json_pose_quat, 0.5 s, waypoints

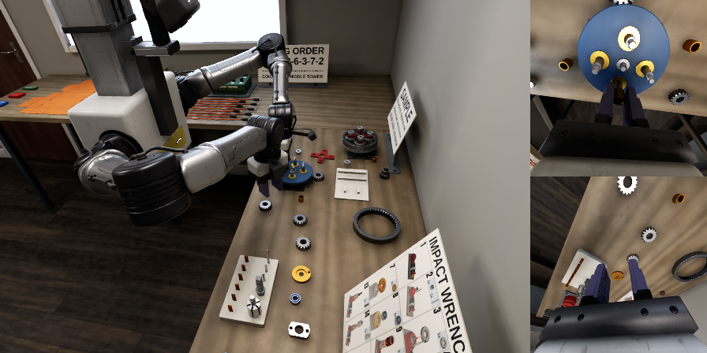R 447 -129 179, 1 0 -100, 68 73 1, 32. L 432 131 86, 1 0 -100, 0 -100 0, 17. Base. Camera 623 -770 727, -22 76 -61, 97 22 -8
{"right": {"position": [0.447, -0.129, 0.179], "rotation": [0.002, 0.364, 0.931, 0.002], "gripper": 0.032}, "left": {"position": [0.432, 0.131, 0.086], "rotation": [0.001, -1.000, -0.002, -0.004], "gripper": 0.017}, "base": [0.000, 0.000, 0.000]}

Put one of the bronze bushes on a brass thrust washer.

{"left": {"position": [0.432, 0.131, 0.063], "gripper": 0.027}}
